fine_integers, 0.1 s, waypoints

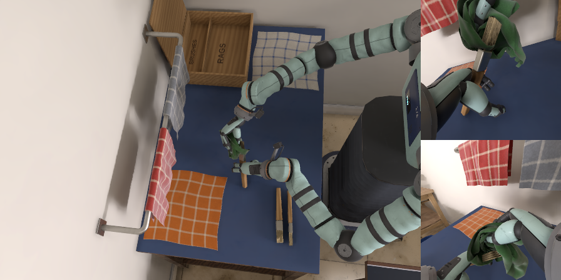R 609 106 153, -21 75 -63, 96 26 0, 0, tips 14 31 106, 19 43 106, 4 37 104. L 574 109 32, 27 -42 -86, -93 -33 -14, 45, tips 13 -10 105, 18 -68 105, 3 -68 105. Base. Camera 519 560 1364, 13 -37 -92, -99 -12 -9
60885,10575,15261,-14257,-18651,-6731,0,1429,3111,10601,1870,4312,10583,350,3659,10375,57407,10886,3239,23094,-17028,7247,4499,1268,-1047,10463,1777,-6799,10518,350,-6814,10496,0,0,0

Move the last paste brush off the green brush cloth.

60915,11285,15894,-14156,-18442,-6918,0,1763,7047,8299,1404,1716,9052,472,2720,9805,57209,10098,1941,23209,-17201,6974,4447,1270,-1018,10472,1850,-6731,10538,357,-6768,10524,-12,-21,-2
